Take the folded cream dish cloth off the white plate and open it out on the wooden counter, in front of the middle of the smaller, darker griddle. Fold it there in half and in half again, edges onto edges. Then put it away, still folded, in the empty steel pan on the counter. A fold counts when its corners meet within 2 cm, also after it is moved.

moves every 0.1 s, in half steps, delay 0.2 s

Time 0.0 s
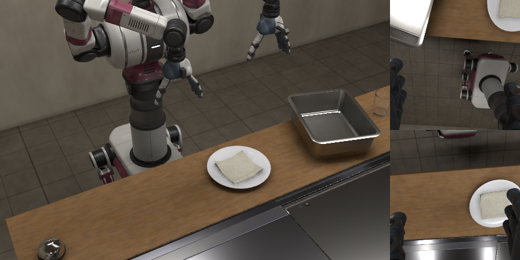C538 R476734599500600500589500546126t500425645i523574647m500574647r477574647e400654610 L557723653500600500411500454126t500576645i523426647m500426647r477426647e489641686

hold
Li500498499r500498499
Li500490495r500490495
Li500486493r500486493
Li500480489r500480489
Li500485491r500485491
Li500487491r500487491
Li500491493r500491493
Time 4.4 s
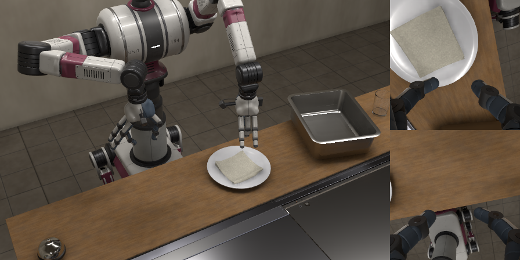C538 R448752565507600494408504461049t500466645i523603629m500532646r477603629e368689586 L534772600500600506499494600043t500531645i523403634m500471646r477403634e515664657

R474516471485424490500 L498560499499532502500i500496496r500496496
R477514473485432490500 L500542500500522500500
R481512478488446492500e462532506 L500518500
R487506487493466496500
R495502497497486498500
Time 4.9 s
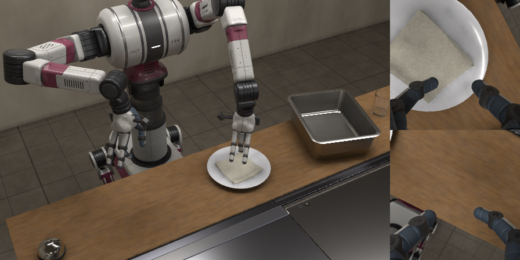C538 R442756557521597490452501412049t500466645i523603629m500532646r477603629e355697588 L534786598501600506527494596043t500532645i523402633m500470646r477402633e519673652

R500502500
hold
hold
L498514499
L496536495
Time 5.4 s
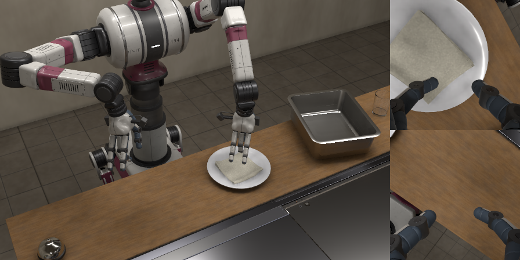C538 R441757556524597490461500408049t500466645i523603629m500532646r477603629e352700589 L534786599501600505527494596043t500532645i523402633m500470646r477402633e519673651

L494550494
L494552494
L495546497
L498536499
L500522500
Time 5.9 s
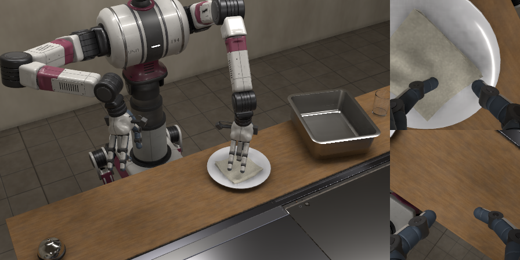C538 R441757556524597490461500408049t500466645i523603629m500532646r477603629e352700589 L532798597501600506527494596043t500532645i523402633m500470646r477402633e520681647

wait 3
L500502500
L500504500
hold
Lm500499501
hold
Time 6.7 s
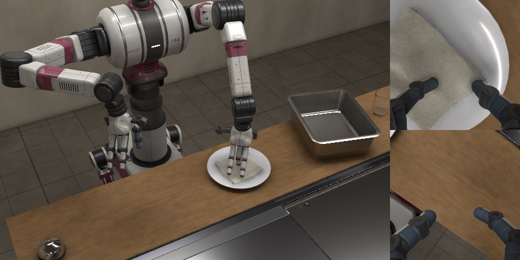C538 R441757556524597490461500408049t500466645i523603629m500532646r477603629e352700589 L532800597502600505527495596043t500531645i523402633m500471647r477402633e520683646

hold
Lt500500499m500498501
Lt500499499m500501500
Lt500496499i500497498m500506499r500497498
L500504500500500500500t500495500i500501500m500507499r500501500
Lt500496500i500502502r500502502
Lt500496499i500505504m500505499r500505504
Lt500496499i500506505m500504499r500506505
Lm500504500
L500500500t500497500i500502501r500502501
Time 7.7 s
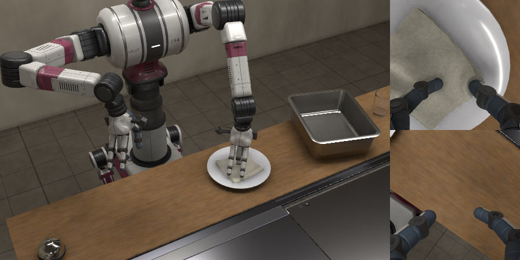C538 R441757556524597490461500408049t500466645i523603629m500532646r477603629e352700589 L532801597501600505527495596032t500527644i523403634m500477645r477403634e520683646

Lt500497500
Lt500497500m500502500
Lt500497500i500503502m500503499r500503502
Li500505503r500505503
Lt500498500m500503500
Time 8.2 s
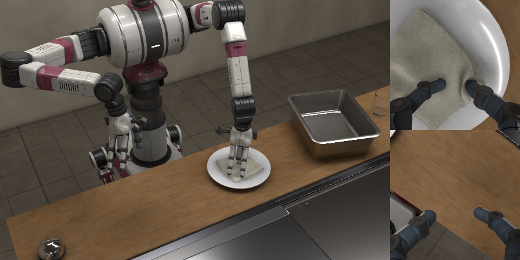C538 R441757556524597490461500408049t500466645i523603629m500532646r477603629e352700589 L532801597502600505527495596023t500522644i523408637m500482645r477408637e520683646

Lt500498500
Lt500498500i500502501m500502500r500502501
Lt500498500m500502500
Lt500498500m500502500
Lt500498500m500502500
Lt500498500m500502500
Lt500498500m500502500
Lt500498500m500502500
Lt500498500m500502500
Lt500498500m500502500
Lt500497500m500502500
Lm500502499
Lm500502499
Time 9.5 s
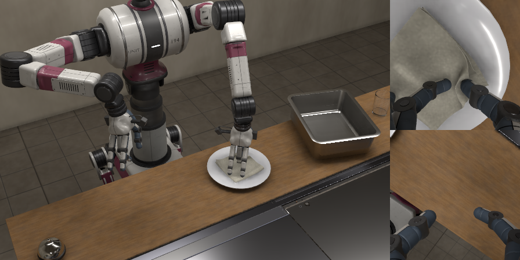C538 R441757556524597490461500408049t500466645i523603629m500532646r477603629e352700589 L532801597502600505527495596009t500515644i523413641m500489645r477413641e520683646

Lt500498500m500502500
Lm500502500
Lt500498500
Lt500498500m500502500
hold
Lt500498500m500502500
hold
Lt500498500m500502500
hold
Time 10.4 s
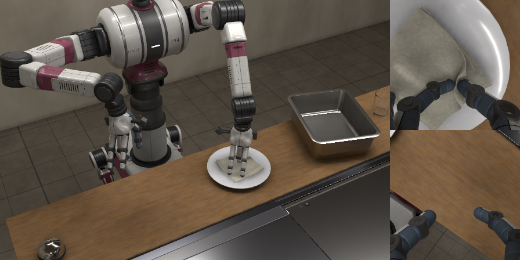C538 R441757556524597490461500408049t500466645i523603629m500532646r477603629e352700589 L532801597502600505527495596002t500512644i523413641m500492645r477413641e520683646

Lt500498499m500502499
Lt500493497i500499499m500509496r500499499
Lt500485493m500521489r500499500
Lt500477488i500502501m500531480r500502501
Lt500477487i500505503m500532479r500506503
L500496500
L499482497i500506503r500506503
L498472496i500505503
L498468496r500504502
L499466494
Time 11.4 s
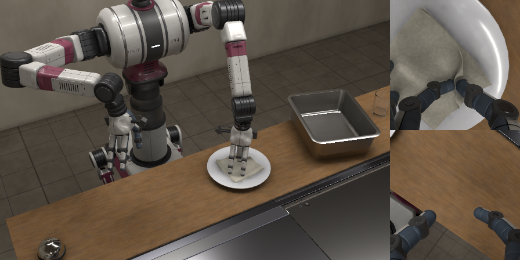C538 R441757556524597490461500408049t500466645i523603629m500532646r477603629e352700589 L532799597502600505527495596000t500510644i523418643m500493645r477418643e520682646

L499466494
L499474494i500501500
L499486497
hold
L500500500
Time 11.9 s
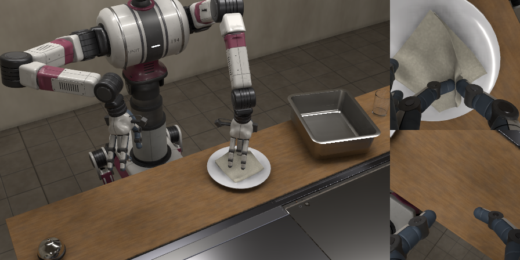C538 R441757556524597490461500408049t500466645i523603629m500532646r477603629e352700589 L532790596502600505527495596000t500510644i523422645m500493645r477422645e519677649

hold
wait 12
L499496497
L496478488
L491458477497500501500
L488440471493498503500
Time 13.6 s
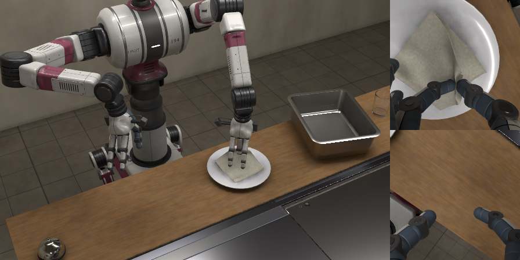C538 R441757556524597490461500408049t500466645i523603629m500532646r477603629e352700589 L531789595501600505527495596000t500510644i523422645m500493644r477422645e518676649

L486432470488498507500
L486424467487496508500
L484422466485496509500
L484420466485496509500
L483418465483496511500
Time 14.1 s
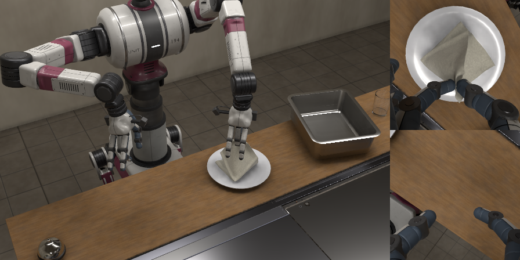C538 R441757556524597490461500408049t500466645i523603629m500532646r477603629e352700589 L528772587497600497525504597000t500510644i523422645m500493644r477422645e518670653

L483418465483494511500
L483420465483494511500
L476426463483486508500
L470434461486474507500
L464454464489460505500
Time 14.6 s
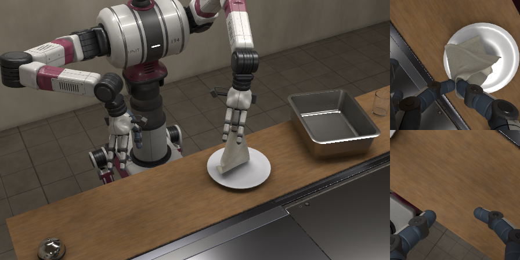C538 R441757556524597490461500408049t500466645i523603629m500532646r477603629e352700589 L522749576489597479517523596000t500510644i523422645m500493644r477422645e518661661

L459474468493450503500
L457486471496446502500
L460488474497448501500
L475494484499468502500e480504494
Le538504504
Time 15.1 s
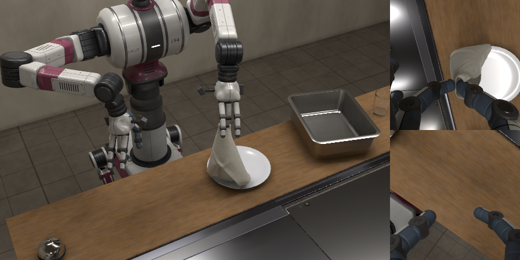C538 R441757556524597490461500408049t500466645i523603629m500532646r477603629e352700589 L513741568496596471478528594000t500510644i523422645m500493644r477422645e506659660

L503500499e565506507
Le566510505
Le566514505
Le565520502
Le564526501
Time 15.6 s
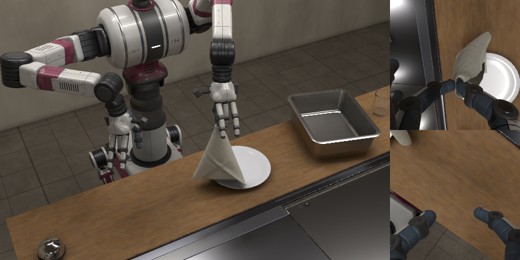C538 R441757556524597490461500408049t500466645i523603629m500532646r477603629e352700589 L511740567499595470470528591000t500510644i523422645m500493644r477422645e512660660

Le562532500
Le560536496
L498500499e558542495
Le555548493
Rt500501500 Le549552491
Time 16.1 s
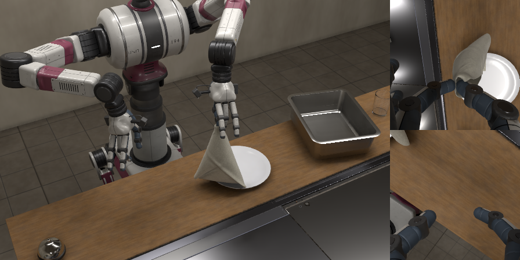C538 R441757556524597490461500408049t500466645i523603629m500532646r477603629e352700589 L511740567499595470470528591000t500510644i523422645m500493644r477422645e529667660

R504508498499498494500t500505500m500495500 L491498492499484502500e522538485
R508522496495498485500 L473494480497462505500e483514479
R507532493492498480500t500505500 L457492471496450509500
R507536493491498477500t500502500 L455496470497448512500
R511536495491496477500t500509498i500497503m500488497r500497503 L458498470496448517500
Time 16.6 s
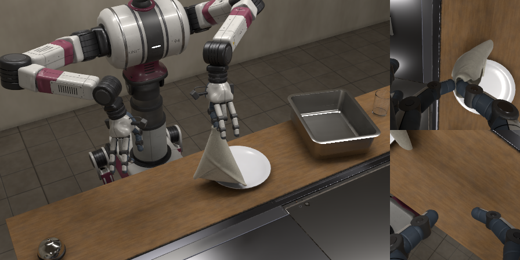C538 R442760555530594488462500407042t500469645i523603629m500529646r477603629e350702589 L507740564501595469453528584000t500510644i523422645m500493644r477422645e536677657

R512536493491496477500t500501500i500500501m500499500r500500501 L459500471495448518500
R510536492493496478500t500509498i500497502m500489497r500497502 L458500470494448520500
R509536494494496477500t500498501i500501499m500504502r500501499 L458502470496448521500e459510475
R512536493492498476500i500502498r500502498 L458502470496448521500e460514476
R512536493491498477500m500506502 L459502471495448518500e455512478
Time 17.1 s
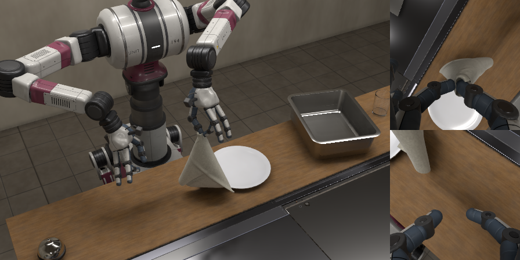C538 R446770553551584482466501406027t500476644i523599632m500520645r477599632e342711592 L495739555501594467413518546000t500510644i523422645m500493644r477422645e521677649

R512536493491496477500 L459500471495450518500e460516481
R510536492491496477500t500499500 L458500470494450520500e461520479
R512536493491498477500i500503497 L461502472495452518500
R512536493493498478500 L466500475496458517500
R506526494494498484500 L478498483497472512500
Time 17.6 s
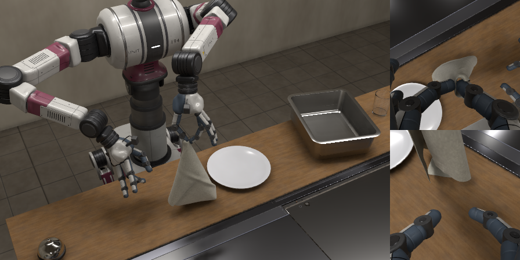C538 R449779551566572478469500405036t500472645i523601631m500526647r477601631e339717593 L485740548501593464400503505000t500510644i523422645m500493644r477422645e512681644

L490500493497488505500
R502502501499500497500
L502500501
L501500498500500500500
hold
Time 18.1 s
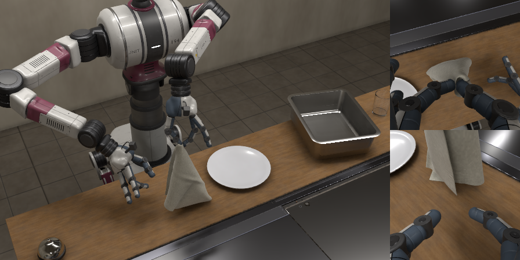C538 R451783551573564477470500405036t500472645i523600631m500526647r477601631e338721594 L481740545501592462401496488000t500510644i523422645m500493644r477422645e506683642

hold
hold
hold
hold
hold
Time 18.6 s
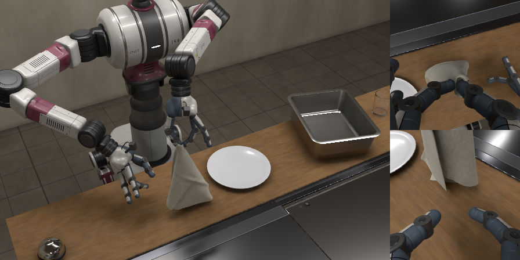C538 R451783551573564477470500405036t500472645i523600631m500526647r477601631e338721594 L481740545501593462401496488000t500510644i523422645m500493644r477422645e506683642

hold
hold
hold
hold
hold
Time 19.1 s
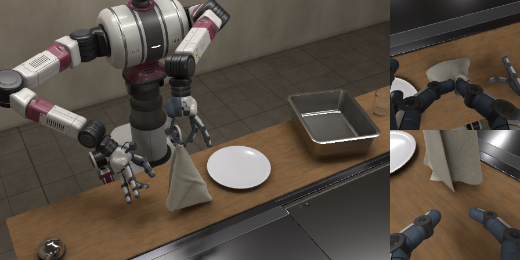C538 R451783551573564477470500405036t500472645i523600631m500526647r477601631e338721594 L481740545501593462401496488000t500510644i523422645m500493644r477422645e506683642

hold
hold
hold
hold
hold
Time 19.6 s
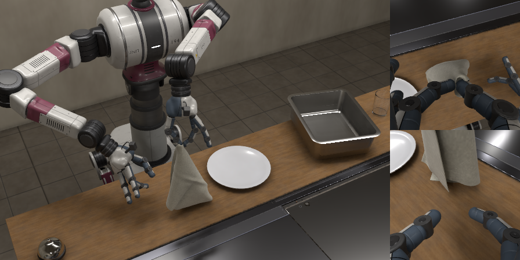C538 R451783551573564477470500405036t500472645i523600631m500526647r477601631e338721594 L481740545501593462401496488000t500510644i523422645m500493644r477422645e506683642

hold
hold
hold
hold
hold
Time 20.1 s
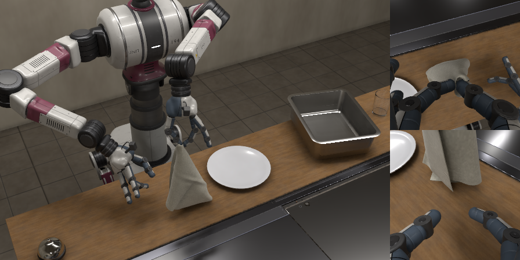C538 R451783551573564477470500405036t500472645i523600631m500526647r477601631e338721594 L481740545501593462401497488000t500510644i523422645m500493644r477422645e506683642

hold
R503502499500498500500t500501500i500502498m500499500r500502498
R519512493501490503500t500503499m500496499
R535524487501480503500t500511497i500500499m500484495r500499500
R547530483501476503500t500502499i500503497m500497499r500502498
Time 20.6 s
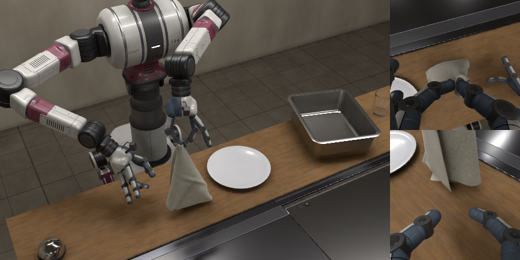C538 R451784550573564478471500404035t500472645i523600631m500526647r477600631e339721594 L481740545501593462401497488000t500510644i523422645m500493644r477422645e506683642

R550532482501474503500t500511497i500501499m500486495r500501499
R549528487501476503500t500499501i500505496m500505502r500505496
R546522492501482503500t500505499i500503497m500493498r500503497
R540514500499490502500t500497502i500504496m500507503r500504496
R533508505i500504496r500504496
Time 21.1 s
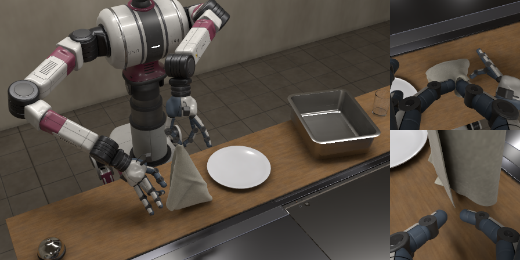C538 R465792547574567495493501400018t500480643i523599632m500516644r477599632e355728585 L481740545501593462401497488000t500510644i523422645m500493644r477422645e506683642

R529506507i500504496r500504496
R527504506500500500500t500498501
R518502505
hold
Ri500504496
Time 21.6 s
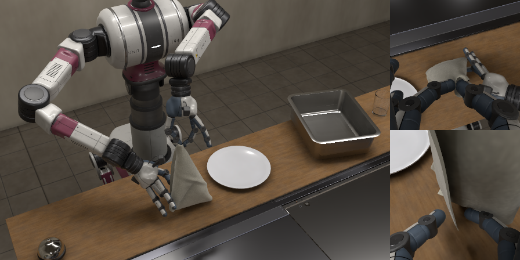C538 R472793548574567497495500400025t500478645i523598633m500520646r477598633e361729583 L481740545501593462401496488000t500510644i523422645m500493644r477422645e506683642

Rr500504496
hold
hold
Ri500504496
Rr500504496
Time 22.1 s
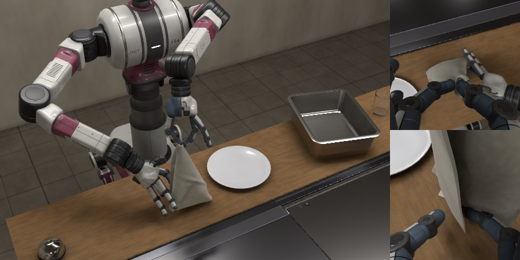C538 R472793548574567497495500400025t500478645i523598633m500520646r477598633e361729583 L481740545501593462401496488000t500510644i523422645m500493644r477422645e506683642

hold
Rr500506494
Ri500504496
hold
R501500498t500501500i500505496m500499500r500504497
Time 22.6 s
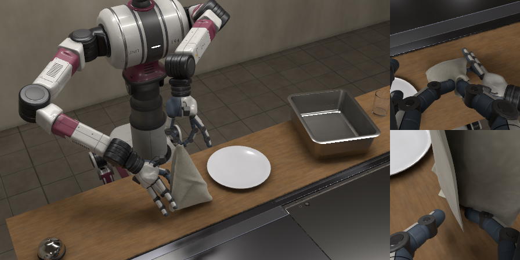C538 R472793548574567497495500400025t500478645i523598633m500520646r477598633e361729583 L481740545501593462401497488000t500510644i523422645m500493644r477422645e506683642

R499498494m500500501r500502498
R498498492i500503498r500504497
Ri500503497r500502498
R499500497
Rt500501500m500498500
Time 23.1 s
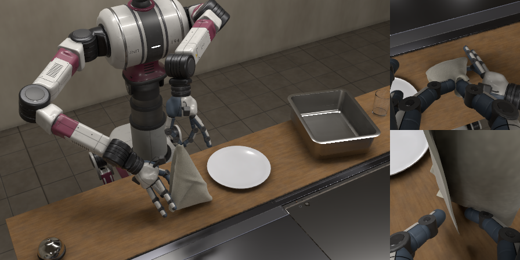C538 R472793547574567497495500400024t500479645i523601631m500520647r477603629e361729583 L481740545501593462401497488000t500510644i523422645m500493644r477422645e506683642

Rt500505500m500494500
hold
Rt500505500m500494499
Rt500505500m500494499
Rt500505500m500494500
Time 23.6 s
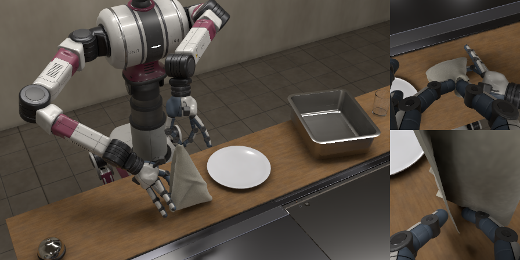C538 R472793547574567497495500400016t500482645i523603629m500516647r477600631e361729583 L481740545501593462401497488000t500510644i523422645m500493644r477422645e506683642

Rt500505500m500495500
Rt500505500m500495500
Rt500505500m500495500
Rt500505500m500495500
Rt500505500m500494500
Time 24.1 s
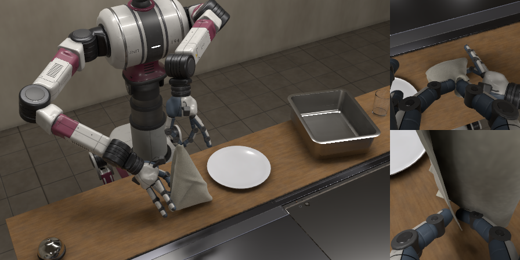C538 R472793547574567497495500400001t500489645i523603629m500508647r477600631e361729583 L481740545501593462401497488000t500510644i523422645m500493644r477422645e506683642

Rt500506499m500493499
Rt500507499
Rt500509496i500499501m500486494r500502498
Rt500519490i500495505m500472484r500499501
Rt500528483i500494505m500460471r500496503
Rt500529482i500494505m500459470r500494505
Ri500494505r500493505
Rt500528483i500494505r500494505
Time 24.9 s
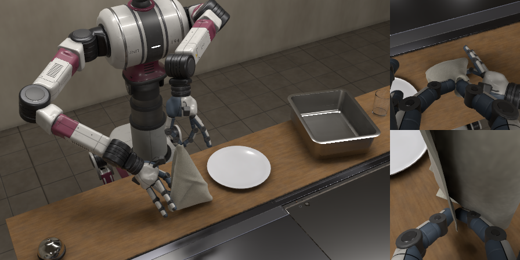C538 R472793547574567497495500400000t500491646i523598633m500507648r477597634e361729583 L481740545501593462401496488000t500510644i523422645m500493644r477422645e506683642

Ri500493505r500494504
Rr500494504
hold
Ri500496502r500496502
Ri500496502
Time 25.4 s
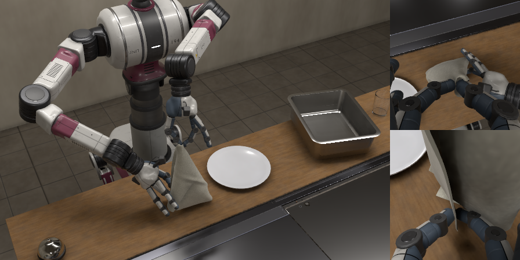C538 R472793547574567497495500400000t500492646i523589640m500507648r477588640e361729583 L481740545501593462401496488000t500510644i523422645m500493644r477422645e506683642

Ri500495503r500497501
Ri500495503r500496502
Rr500495502
Ri500498501r500495502
hold
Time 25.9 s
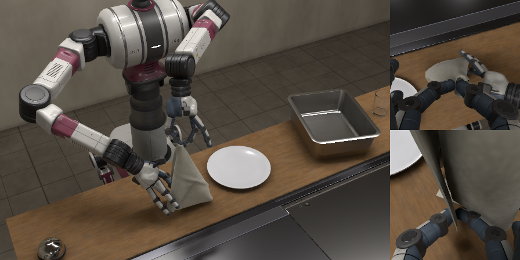C538 R472793547574567497495500400000t500492646i523583643m500507648r477583643e361729583 L481740545501593462401496488000t500510644i523422645m500493644r477422645e506683642

Rr500498501
Ri500499500
hold
Ri500498500
Ri500497501
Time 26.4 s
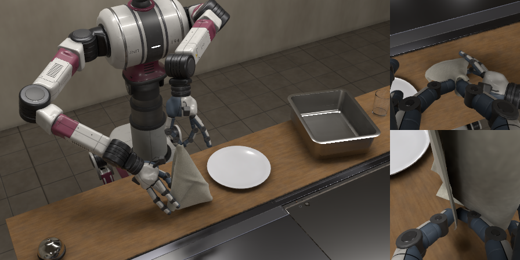C538 R472793547574567497495500400000t500493645i523581644m500507649r477578645e361729583 L481740545501593462401497488000t500510644i523422645m500493644r477422645e506683642

hold
hold
hold
hold
hold
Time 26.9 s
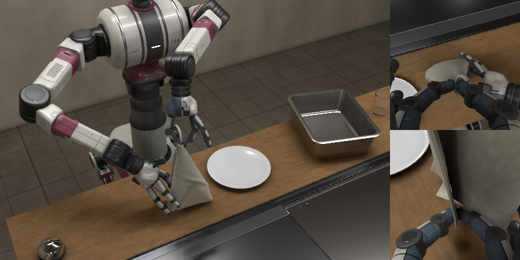C538 R472793547574567496495500400000t500493645i523578645m500508649r477578645e361729583 L481740545501593462401496488000t500510644i523422645m500493644r477422645e506683642

hold
hold
hold
hold
hold
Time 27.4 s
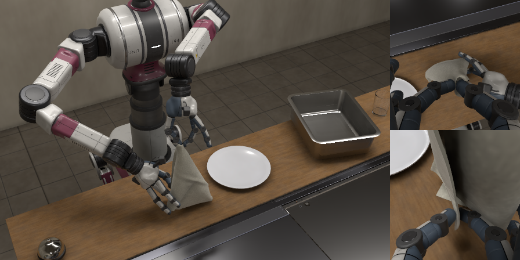C538 R472793547574567497495500400000t500493645i523578645m500508649r477578645e361729583 L481740545501593462401497488000t500510644i523422645m500493644r477422645e506683642

hold
hold
hold
Rm500457469
hold
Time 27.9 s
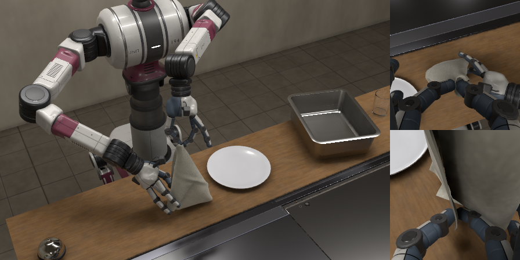C538 R472793547574567497495500400000t500493645i523578645m500508649r477578645e361729583 L481740545501593462401497488000t500510644i523422645m500493644r477422645e506683642

hold
hold
hold
hold
hold
